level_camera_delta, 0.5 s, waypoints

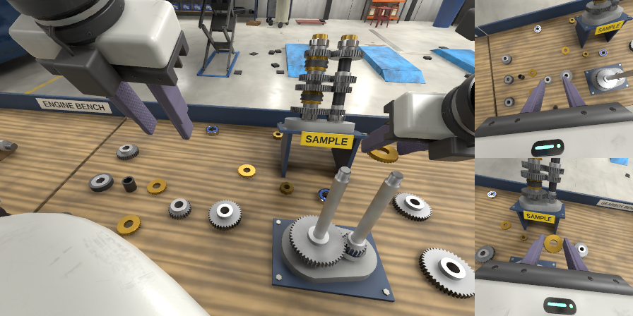R 260 244 321, 8 76 65, 99 0 -12, 49. L -101 178 281, 10 89 44, 98 0 -22, 47. Base. Head 40 40. Camera 453, 0 65 76, 100 0 0

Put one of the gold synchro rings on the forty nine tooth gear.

R419447435500499500490 L500500500500499500500 B500500500 E498501
